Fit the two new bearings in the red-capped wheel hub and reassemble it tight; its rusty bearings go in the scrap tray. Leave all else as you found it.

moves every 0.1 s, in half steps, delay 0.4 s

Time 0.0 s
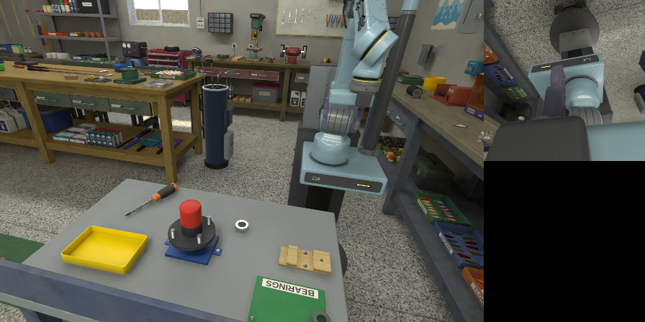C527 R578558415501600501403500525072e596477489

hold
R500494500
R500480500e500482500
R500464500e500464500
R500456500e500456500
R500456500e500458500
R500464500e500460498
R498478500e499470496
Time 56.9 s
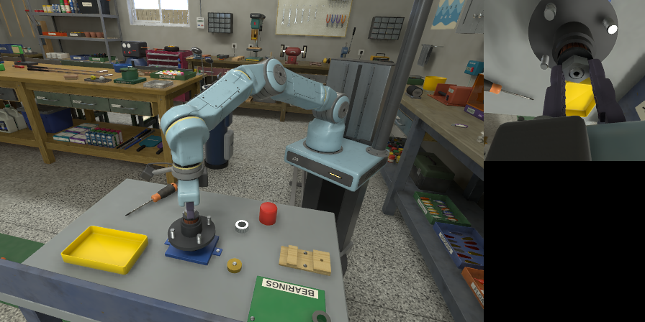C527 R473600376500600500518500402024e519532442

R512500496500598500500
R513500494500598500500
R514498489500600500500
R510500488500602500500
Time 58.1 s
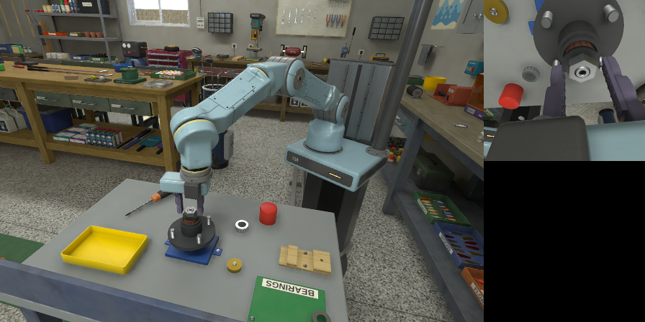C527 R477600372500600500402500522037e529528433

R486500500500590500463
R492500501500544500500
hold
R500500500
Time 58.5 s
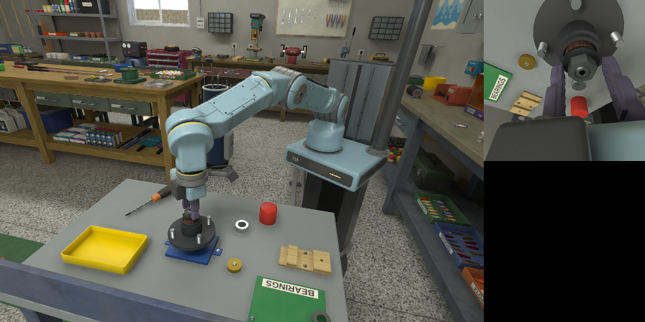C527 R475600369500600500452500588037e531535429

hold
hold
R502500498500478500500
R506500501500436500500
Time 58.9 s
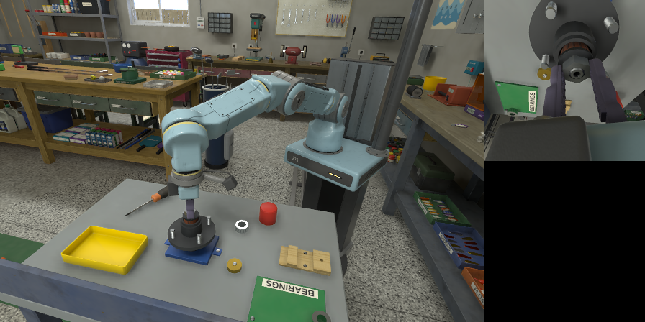C527 R474600370500600501481499598024e530538428

R509500505500404500500
R509500507500392500500
R508500509500392500500
R506500509500394502500
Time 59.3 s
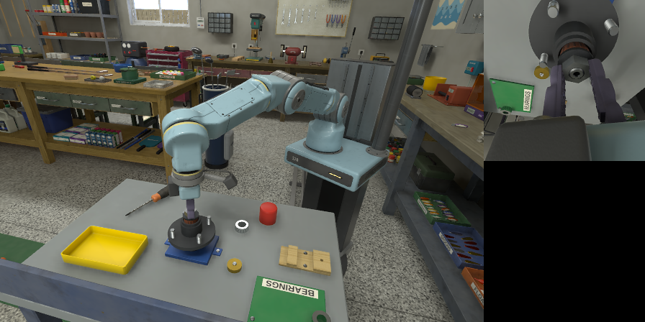C527 R474600370500600501469499595024e530538428

R504500512500394502500
R500500512500394502500
R498500511500392502500
R496500511500394502500
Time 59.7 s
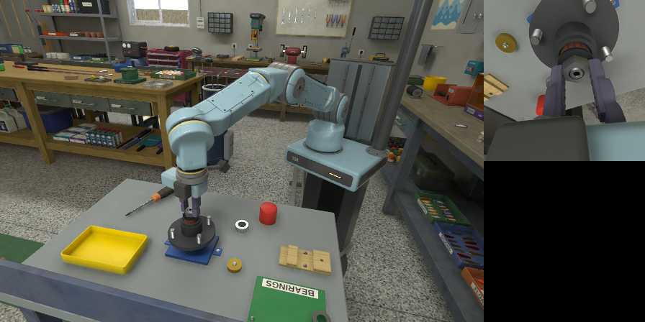C527 R476600372500600500410500544024e530532431

R493500509500396502500
R493500507500398502500
R491502506500400502500
R490502504500400502500
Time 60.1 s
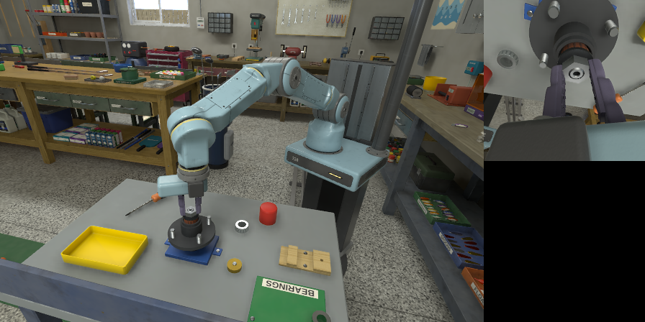C527 R476599374500600500406500465024e527528435

R488502502500400502500
R488502500500400502500
R492502499500428502500e484510513
R496502499498468502500
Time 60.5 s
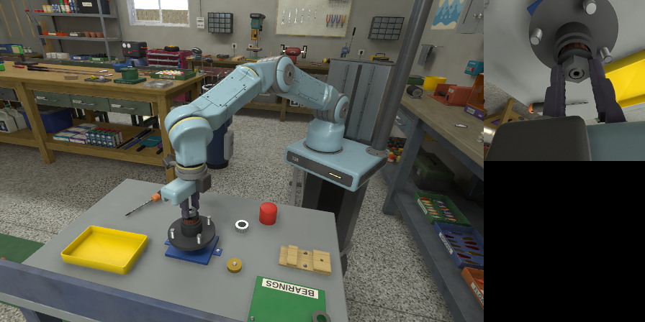C527 R474599376501600500458500409024e524528438

hold
hold
R499502504500500500513
R499502508500508500500
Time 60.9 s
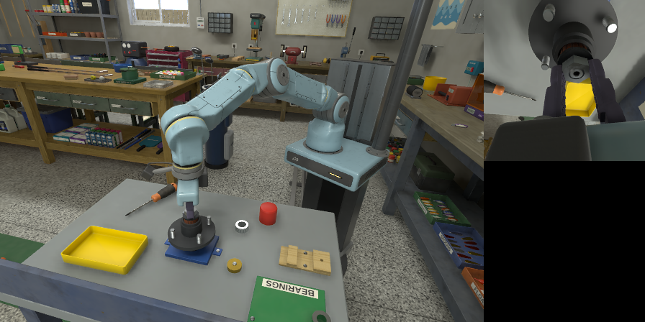C527 R473599376501600500517500401024e520531440

R503500508498540502500
R509498505498576502500e519474495
R514500500500592500500e526480486
R515498495500596500500
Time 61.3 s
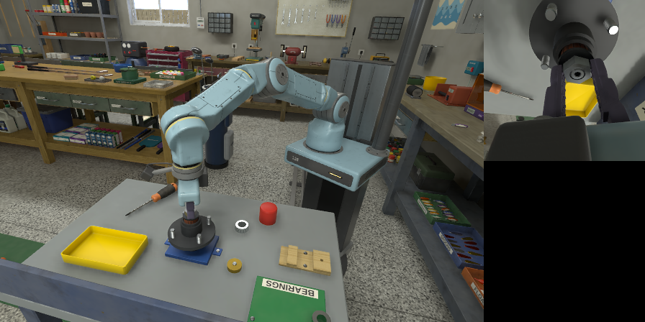C527 R473600376501600500518500402030e520531441

R513500494498598498500
R513500490498598498500
R510500486500600500500
R510498484500604500500
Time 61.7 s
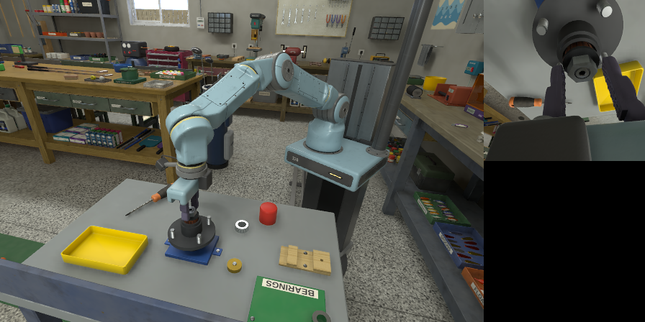C527 R475600377500600500462500407037e523527440

R506500485500606500500
R499500484500606500500
R497500482500610498500
R495500483500612498500
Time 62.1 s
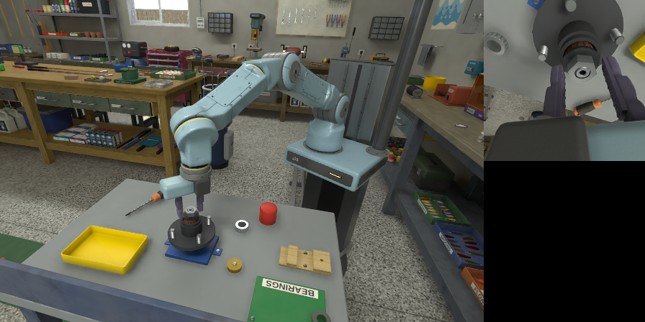C527 R477600375499600500409499459037e527525437

R491500485500610500500
R488502490500612500500
R485502496500612500500
R484500501500594498463
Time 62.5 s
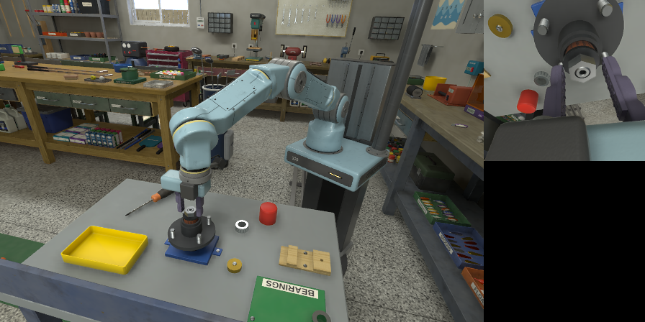C527 R477599371500600500408500540037e530529432

R492500501500550498500
R498500500500514500500
hold
hold
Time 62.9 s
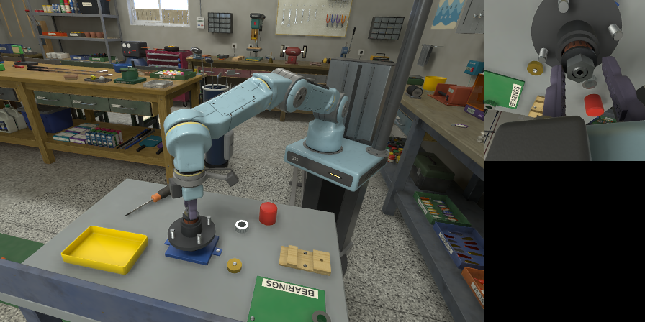C527 R474599369500600501468499595037e531536428

hold
R504500497498482500500
R506500501500440500500
R509500505500404500500
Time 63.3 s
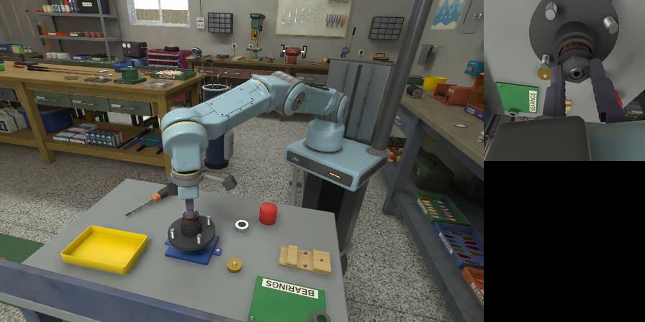C527 R473599370500600501482499598024e530538428

R509500507500392500500
R508500509500392502500
R506500511500394502500
R504500512500392502500
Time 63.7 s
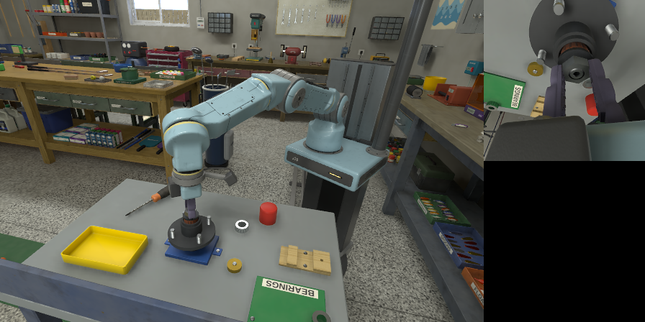C527 R474599370500600501454499589024e530537428

R502500512500392502500
R498500512500394502500
R496500511500394502500
R494500511500396502500
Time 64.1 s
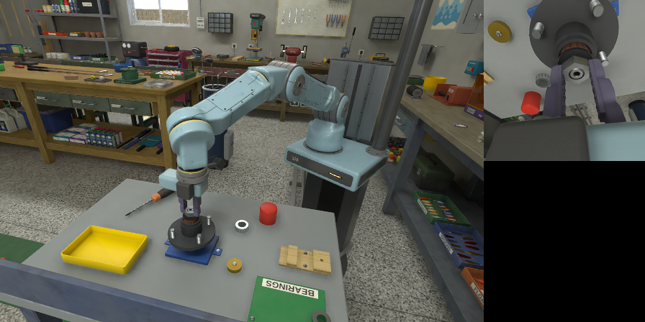C527 R476599372500600500404500527024e529531431

R491502510500398502500
R491502508500398502500
R489502506500398502500
R488502504500400502500
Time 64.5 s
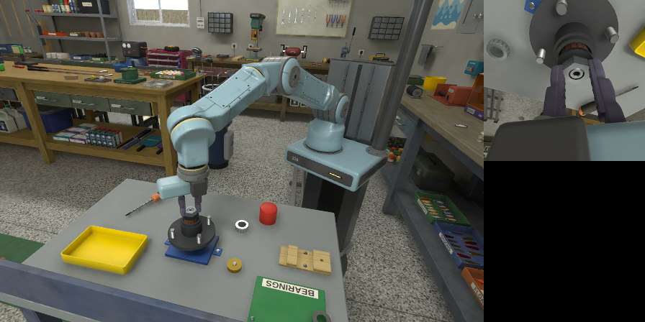C527 R476599374500600500414500449024e527528435

R488502502500400502500
R490502500500424502500e484514513
R494502499498466502500
hold
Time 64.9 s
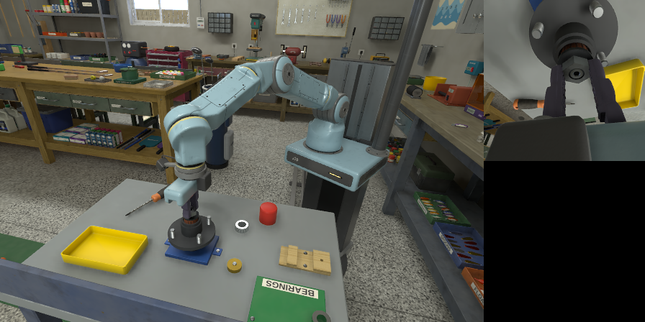C527 R474599376501600500474500403024e523528439

hold
R497502505500500502513
R497502509500506502500
R503500508498540500500
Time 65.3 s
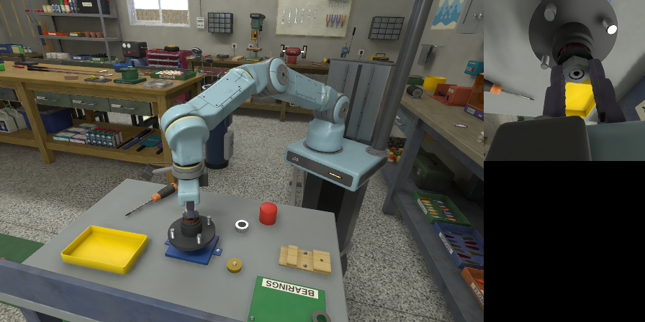C527 R473599376501600500518500402024e520531441

R511498504498576500500e519476493
R514500500500592500500
R515498493500596500500
R513500494498598500500
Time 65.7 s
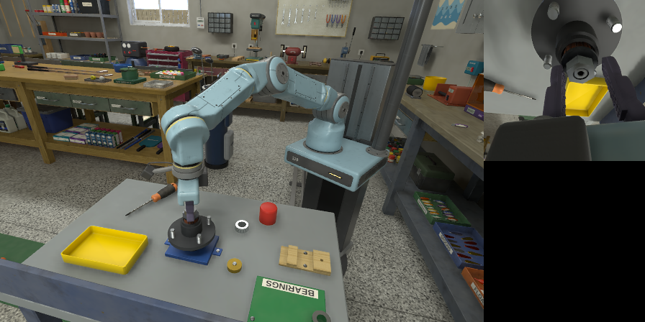C527 R472600377500600500513500401037e520530441

R513500490498600500500
R512498486500602500500
R508500485500604498500
R505500483500604498500
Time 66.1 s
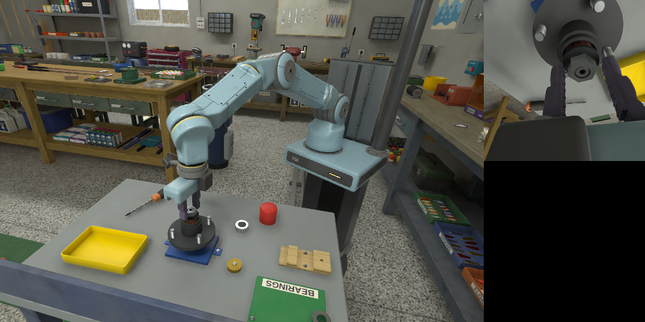C527 R475599377500600500446500416037e524526439

R501500484500608500500
R499500482500610500500
R493502485500612500500
R489500486500610500500
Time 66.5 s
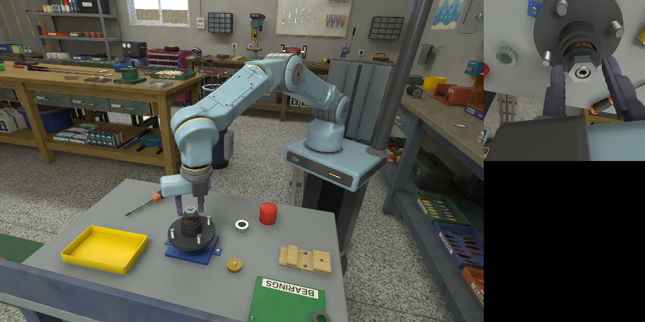C527 R477599374500600500402500479037e528526435

R488500488500612498500
R485500496498612498500
R484502503500594500463
R492500501500550500500
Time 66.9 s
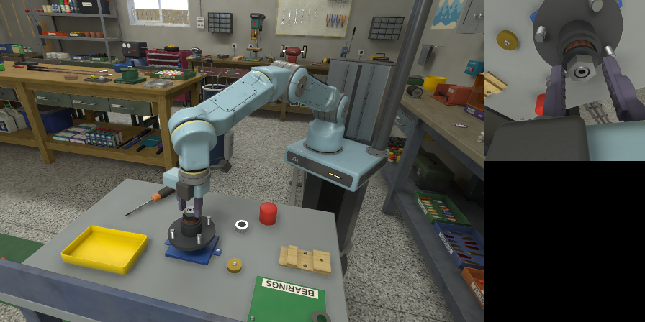C527 R476599370499600501419499559037e531531430

hold
hold
hold
hold
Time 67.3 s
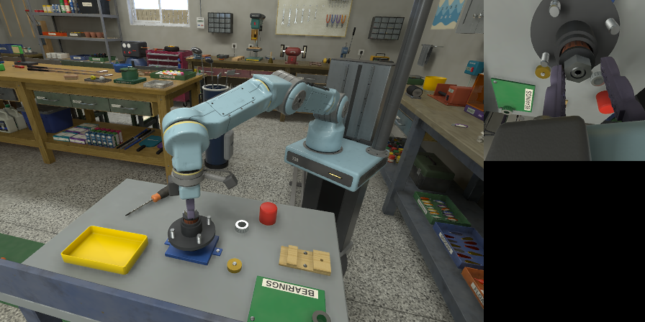C527 R474599370500600501480499598031e530538428

R502500498500482500500
R506500501500440500500
R509500505500406500500
R509500507500392502500
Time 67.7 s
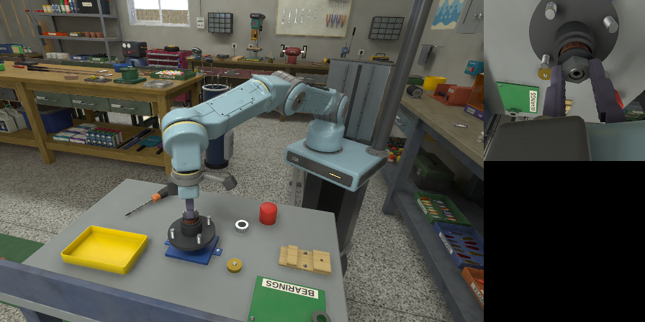C527 R474599370500600501482499598024e530538428

R508500509500390502500
R506500509500392502500
R504500512500392502500
R502500512500392502500
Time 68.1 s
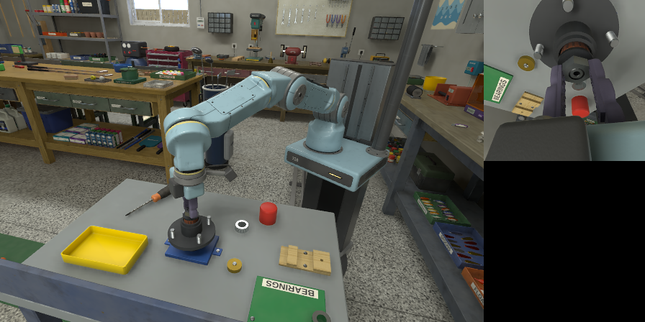C527 R475599371500600500437500578024e530535429

R498500512502392502500
R496500511500394502500
R493500509500396502500
R493500507500400502500
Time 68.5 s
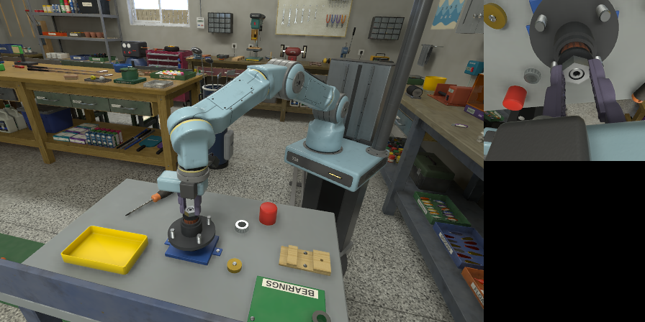C527 R476599373500600500400500507024e529530432

R491500506500398502500
R489500506500398502500
R488498504500400502500
R488496502500400502500e480510513
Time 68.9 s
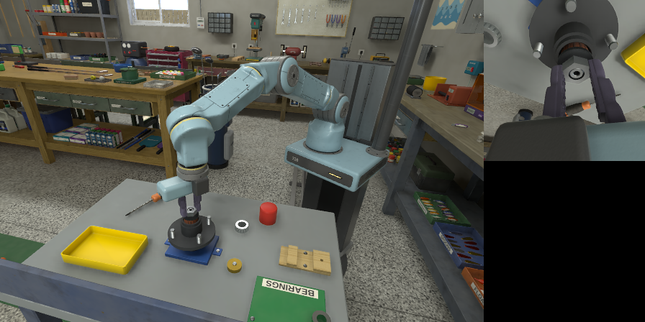C527 R475599375501600500426500433024e526528436

R492494499498424502500e480508513
R496494499498464502500e489504510
hold
hold
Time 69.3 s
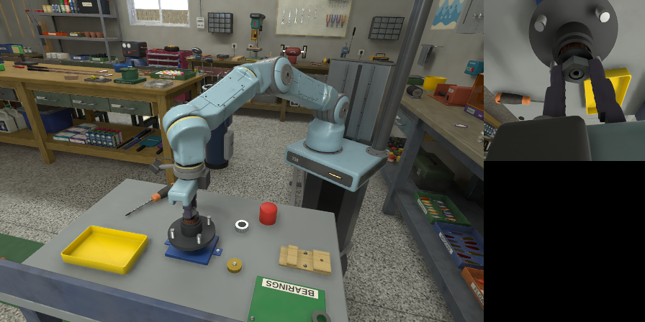C527 R473599376501600500493500400024e523529439

hold
R499496504498500502513
R497500509498508502500
R503502508500540500500
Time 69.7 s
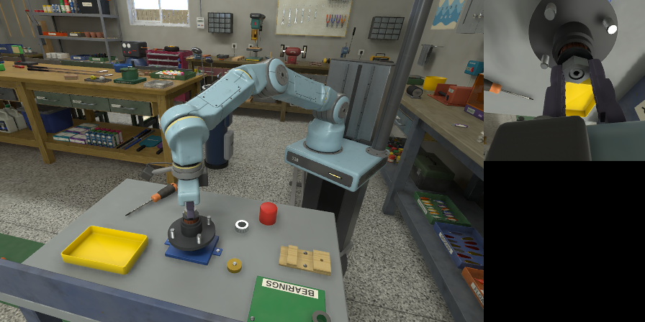C527 R473599376501600500519500402024e520531441

R511506504500574500500e517478491
R516502499500592500500e524476488
R516498497498596500500
R513502494498598500500
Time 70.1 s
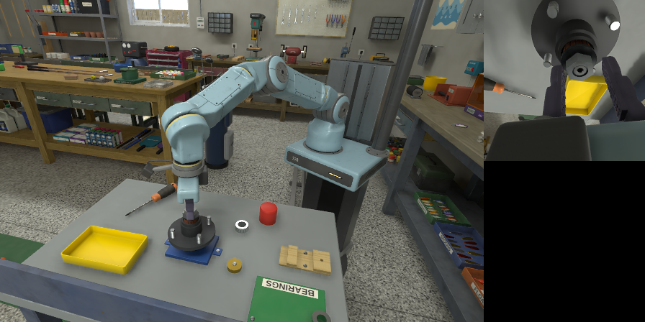C527 R472599377500600499512499401037e520530442

R513500490500600498500
R512498486500600498500
R508500485500604500500
R504500485500604500500
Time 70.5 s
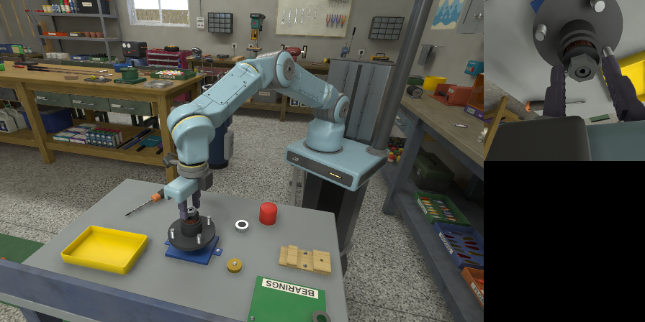C527 R475599377500600499446499416037e524526440

R501500484500608500500
R499500482500610500500
R495502483500610500500
R489500486500610498500
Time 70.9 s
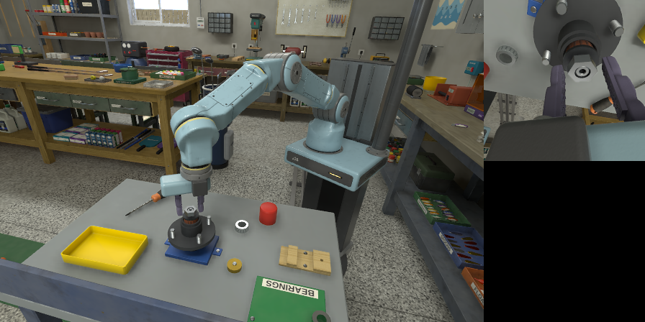C527 R477599374499600500402499479037e528526436

R486500490498612498500
R485500496498612500500
R486500500500594500463
R492502501500550498500
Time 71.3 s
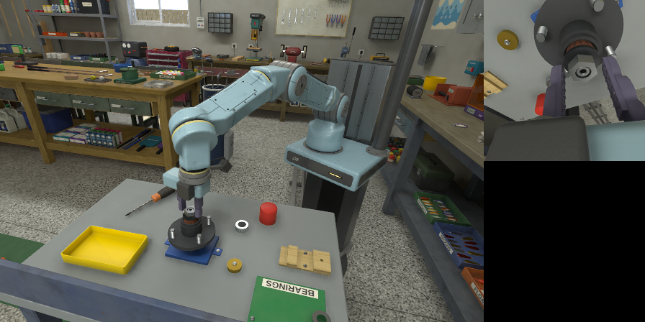C527 R477599370499600501419499558037e530531431

R498502500
R500498500500500500500
hold
hold
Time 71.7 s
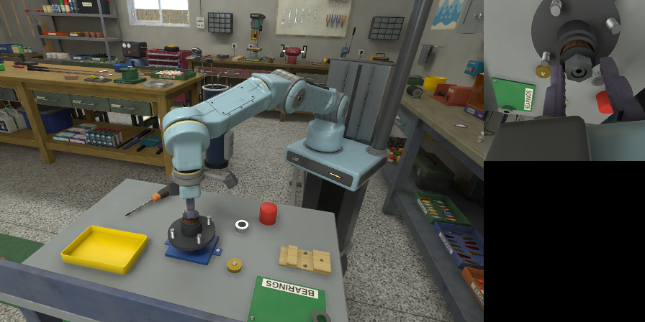C527 R474599369500600500479500598030e530537428

R502498498500482500500
R506498501500440502500
R509498505500406502500
R509498507500394502500
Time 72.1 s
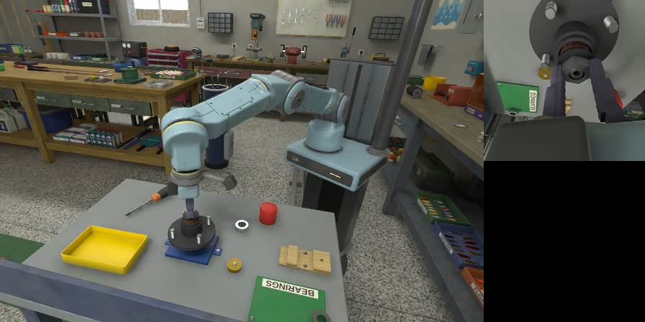C527 R474599370500600501482500598024e530538428

R508498509500390502500
R506498509500390502500
R504498512500392502500
R502498512500394502500
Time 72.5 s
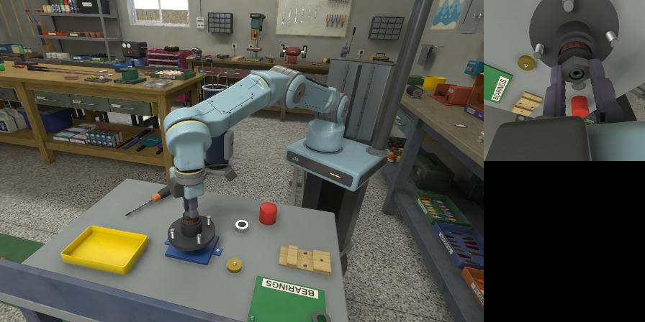C527 R475599371500600500438500578024e530534429

R498500511500394502500
R496500511500394502500
R493500509501396504500
R493500507501400504500
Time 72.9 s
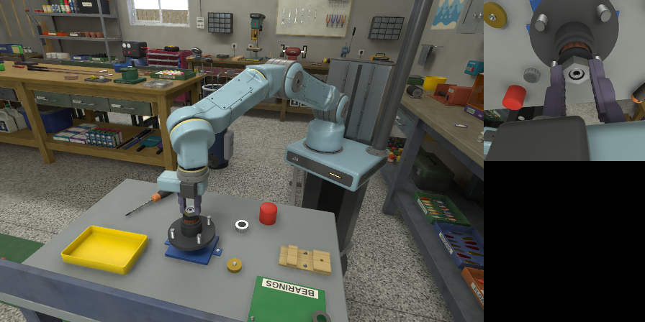C527 R476599373500600500400500506024e529529433

R491500506500400502500
R491500506500402502500
R488498504500402502500
R490494502500402502500e482512513
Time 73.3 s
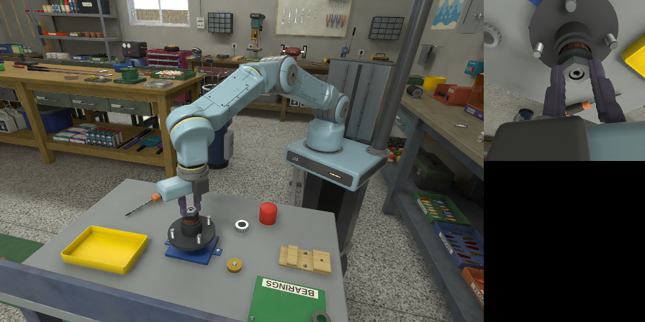C527 R475599375500600500426500433024e525528437

R490494500498422502500e478512516
R494492499498462502500e487506510
hold
hold
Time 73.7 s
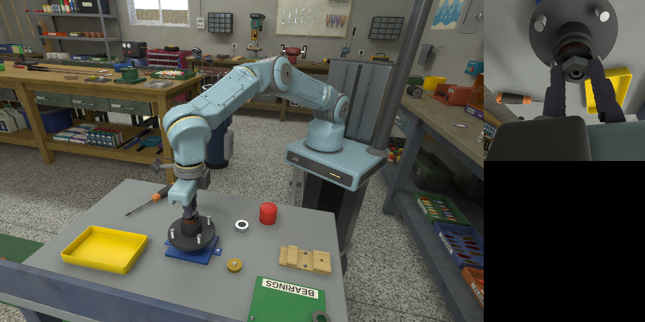C527 R473599376500600500492500400024e522529439

R498492500498500500500
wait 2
R499496504498502502513
R499500508498508502500
R505502507500540500500e508484501
